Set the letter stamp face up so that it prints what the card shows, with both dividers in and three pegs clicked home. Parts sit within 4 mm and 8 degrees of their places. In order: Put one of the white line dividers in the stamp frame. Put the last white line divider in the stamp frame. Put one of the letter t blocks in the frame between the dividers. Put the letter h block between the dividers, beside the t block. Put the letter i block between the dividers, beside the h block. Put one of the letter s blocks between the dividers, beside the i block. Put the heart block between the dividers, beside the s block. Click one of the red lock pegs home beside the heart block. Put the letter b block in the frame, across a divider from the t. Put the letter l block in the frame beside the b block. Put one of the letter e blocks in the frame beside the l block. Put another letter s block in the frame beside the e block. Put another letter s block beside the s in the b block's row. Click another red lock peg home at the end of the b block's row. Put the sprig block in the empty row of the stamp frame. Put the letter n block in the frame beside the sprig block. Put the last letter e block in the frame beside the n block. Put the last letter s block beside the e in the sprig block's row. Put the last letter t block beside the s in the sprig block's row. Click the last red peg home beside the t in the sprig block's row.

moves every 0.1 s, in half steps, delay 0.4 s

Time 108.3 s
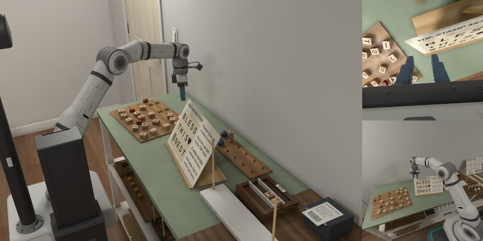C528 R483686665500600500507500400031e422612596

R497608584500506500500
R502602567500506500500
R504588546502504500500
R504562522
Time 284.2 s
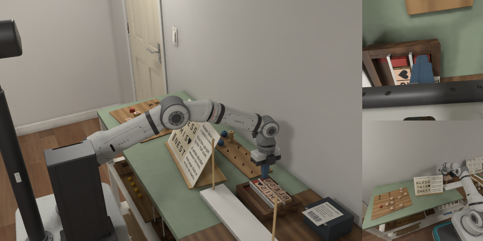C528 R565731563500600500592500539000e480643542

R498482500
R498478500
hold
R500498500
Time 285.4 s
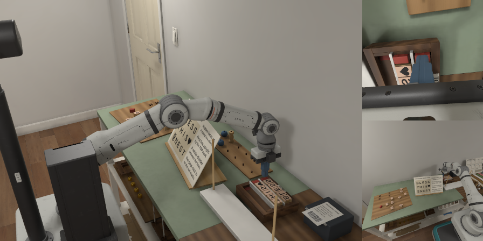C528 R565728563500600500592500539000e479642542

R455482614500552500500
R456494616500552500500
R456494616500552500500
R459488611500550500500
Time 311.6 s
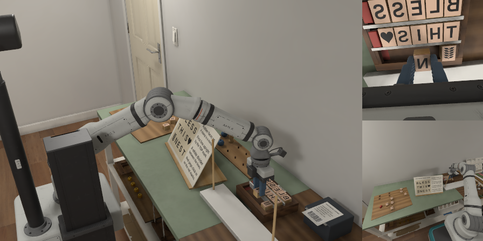C528 R555727535500600500539500408027e469632536

R502510502
R502512500
R500512500
R502510498
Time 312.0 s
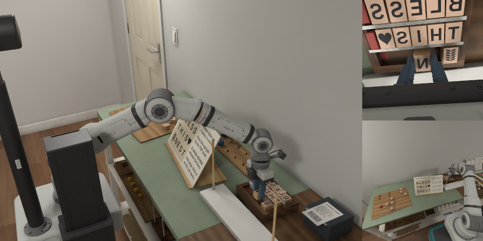C528 R555730535500600500539500408027e470633536

R503508495
R503506491
R503506491
R503506491
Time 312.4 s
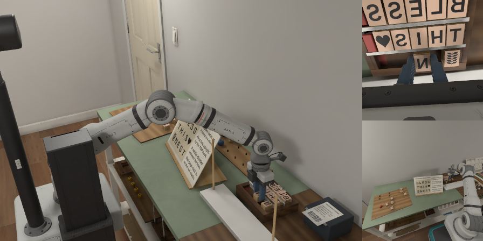C528 R555732535500600500539500408027e471635536

R504504491
R503502491
hold
hold
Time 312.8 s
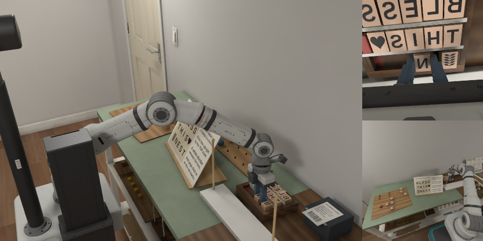C528 R556733534500600500539500408027e471636536

hold
R500500502500500500510
R500500502500500500504
hold
hold
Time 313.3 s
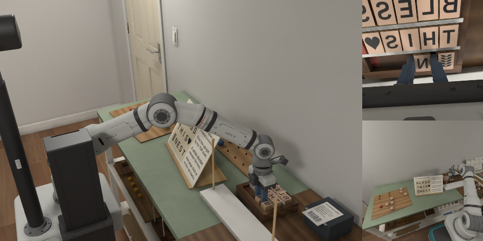C528 R556734532500600500538500408027e472637535

R500494500
R500472500
R497448505
R490432524
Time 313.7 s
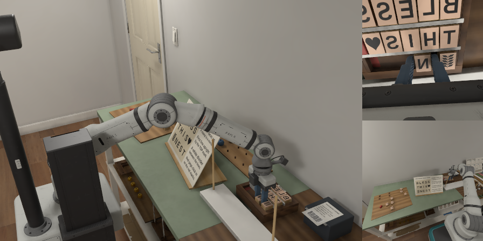C528 R556734533500600500538500408031e472637535

R479426551
R468422581500498500500
R459420601
R457424611500498502500
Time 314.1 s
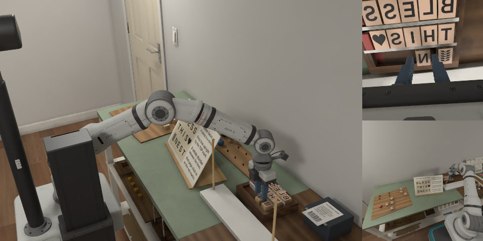C528 R556727533500600500538500408031e470634535

R457430613500498502500
R455430614500496502500
R453426612
R451424610502498500500
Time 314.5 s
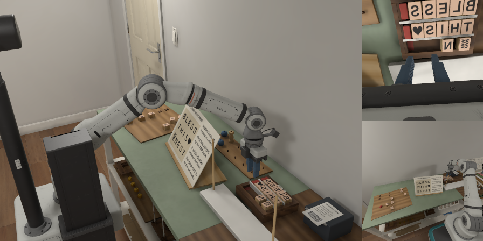C528 R549712550501600500539500408031e463622542

R448424609502498500500
R442428608
R436434607500498500500
R430446606500496502500
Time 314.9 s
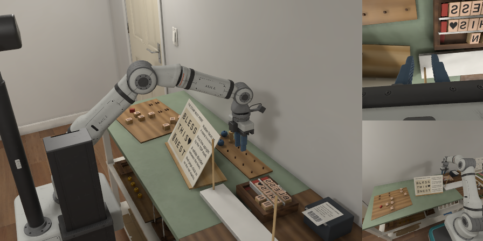C528 R540697573500600500541500409031e455613552

R423456603
R416470600
R410482599500498500500
R406496598
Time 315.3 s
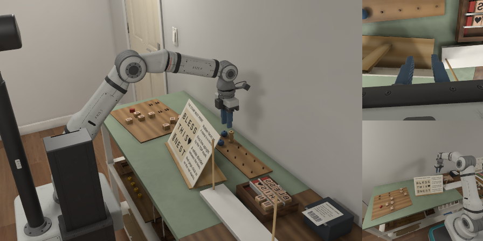C528 R528683594500600500543500409031e445606561

R404508597502496500500
R401520595
R399526595
R399536595500498502500
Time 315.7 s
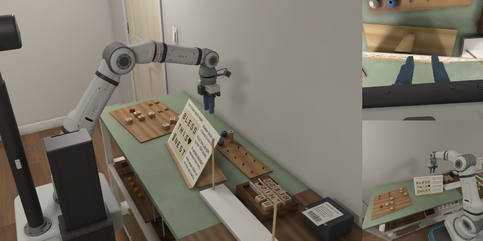C528 R511678615500600500544500410031e434600568

R400540597500496502500
R402544597
R400548597
R401552595502498500500
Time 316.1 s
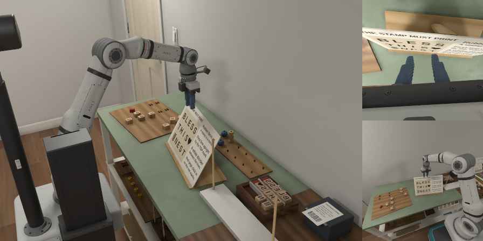C528 R491682634500600500545500411031e425597574

R402552597502496500500
R401552595
R402554597500498502500
R399554595500496502500
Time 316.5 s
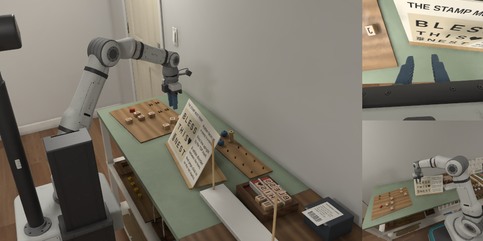C528 R471691654500600500547500412031e419599584

R400552597
R399548595502498500500
R401544595502498500500
R402540597
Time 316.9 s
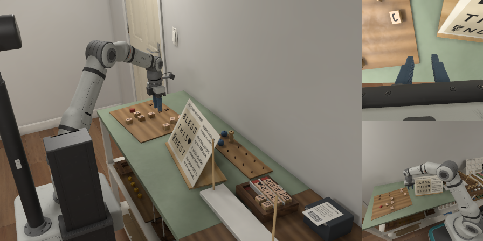C528 R451702673500600499549500413031e413604596

R402538597502498500500
R404542597500496500500
R409546592
R428550574
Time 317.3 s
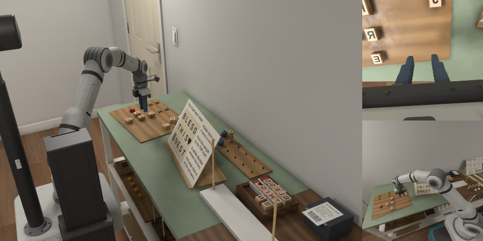C528 R430712692500600500550500414031e406614610

R450548552502498502500
R476540525
R494530509
R502516500
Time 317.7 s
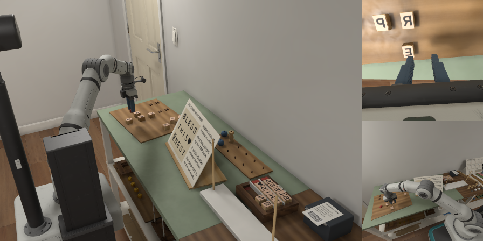C528 R411721711500600499552499415031e397630624

R502506500
hold
hold
R500502500500500500505
